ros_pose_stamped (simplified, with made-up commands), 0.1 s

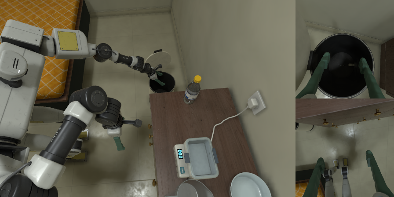R 579 -176 912, 0 0 -100, 0 -100 0, 124. L 863 434 404, 57 7 -82, 9 -100 -2, 90. Camera 700 -402 1671, 2 46 -89, 100 -8 -2
right_pose: {position: {x: 0.5787, y: -0.1756, z: 0.9122}, orientation: {x: 1.000, y: 0.000, z: 0.001, w: 0.000}}
right_gripper: {position: 0.1240}
left_pose: {position: {x: 0.8630, y: 0.4345, z: 0.4043}, orientation: {x: -0.952, y: -0.042, z: -0.303, w: 0.026}}
left_gripper: {position: 0.0899}

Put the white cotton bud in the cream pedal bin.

right_pose: {position: {x: 0.5787, y: -0.1755, z: 0.9123}, orientation: {x: 1.000, y: 0.000, z: 0.001, w: 0.001}}
left_pose: {position: {x: 0.8633, y: 0.4320, z: 0.4113}, orientation: {x: -0.952, y: -0.041, z: -0.302, w: 0.025}}
